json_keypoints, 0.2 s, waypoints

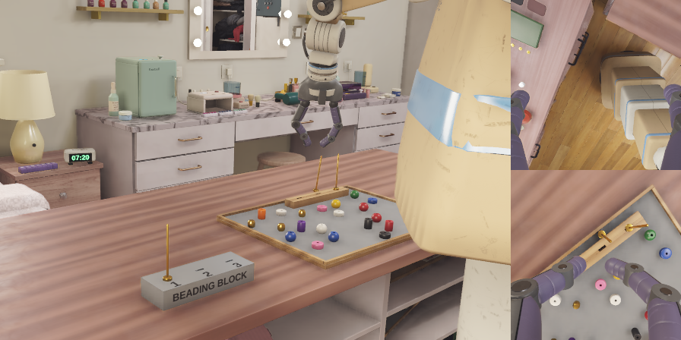R 386 -668 146, 10 -25 -96, -93 -37 0, 17, tips 0 -18 146, 0 17 146. L 453 279 307, 0 0 -100, 0 -100 0, 126, tips 0 75 146, 0 -74 147. Base. Camera 55 604 410, 33 -91 -25, -93 -35 4
{"right": {"points": [374.3, -637.9, 261.3, 403.2, -661.0, 145.6, 368.3, -674.8, 145.7], "thumb": [0.0, -17.5, 146.0], "index": [0.0, 16.5, 146.4]}, "left": {"points": [453.6, 279.2, 427.5, 453.3, 206.4, 307.3, 453.3, 352.5, 307.6], "thumb": [0.0, 74.6, 146.0], "index": [0.0, -74.0, 146.6]}, "base": [0.0, 0.0, 0.000]}

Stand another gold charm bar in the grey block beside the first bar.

{"right": {"points": [370.4, -661.6, 255.8, 399.8, -685.7, 140.5, 364.6, -699.5, 140.6], "thumb": [0.0, -18.1, 145.3], "index": [0.0, 16.5, 146.3]}, "left": {"points": [453.9, 279.6, 427.4, 453.5, 206.7, 307.3, 453.5, 352.8, 307.5]}, "base": [-0.1, 0.0, 0.000]}
